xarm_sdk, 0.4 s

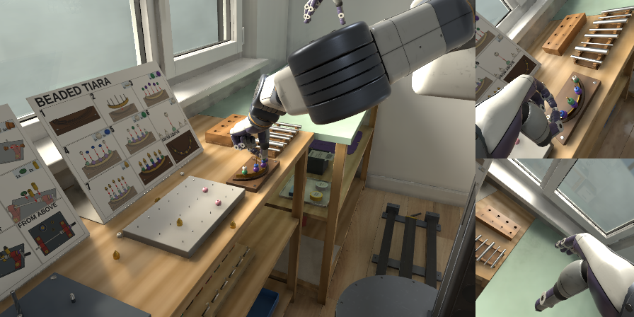R 431 -281 356, 0 0 -100, 100 0 0, 96, tips 15 -12 123, 21 106 124, 4 106 125, -13 107 122, -28 104 102. L 450 206 72, -5 -10 -99, -87 50 0, 0, tips 18 -35 106, 19 -55 108, 7 -45 63, -10 -43 56, -22 -42 51. Base. Camera 113 969 475, 41 -80 -44, -89 -45 -1
right.set_servo_cartesian([431.0, -281.0, 355.7, -180.0, 0.0, 90.0])
right.set_gripper_position(850)
right.move_thumb(14.9, -12.0, 123.1)
right.move_index(21.1, 105.7, 124.2)
right.move_middle(3.9, 106.3, 125.3)
right.move_ring(-12.5, 106.7, 121.6)
right.move_little(-28.1, 104.4, 102.2)
left.set_servo_cartesian([450.2, 205.8, 72.4, -179.7, -6.3, -120.1])
left.set_gripper_position(3)
left.move_thumb(17.7, -34.7, 106.5)
left.move_index(18.7, -55.3, 107.7)
left.move_middle(6.5, -44.8, 62.6)
left.move_ring(-10.3, -43.1, 55.6)
left.move_little(-22.2, -41.6, 50.5)
base.move(0.0, 0.0, 0.0)

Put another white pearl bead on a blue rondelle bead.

right.set_servo_cartesian([431.1, -281.0, 355.7, -180.0, 0.0, 90.0])
left.set_servo_cartesian([452.1, 205.2, 65.4, -179.7, -6.3, -120.2])
left.set_gripper_position(0)
left.move_thumb(18.5, -40.0, 104.6)
left.move_index(19.6, -49.4, 103.9)
left.move_middle(6.6, -44.9, 62.5)
left.move_ring(-10.6, -42.6, 56.0)
left.move_little(-21.8, -41.5, 50.4)
base.move(0.0, -0.1, 0.0)
